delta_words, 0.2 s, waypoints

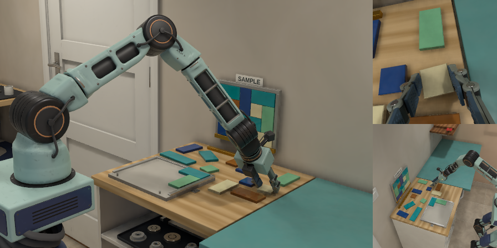R 263 615 1449, 37 76 53, 82 0 -58, 48. Base. Camera 640, 0 28 96, 100 -2 0

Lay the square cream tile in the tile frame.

R up 6 close 10 B500500500
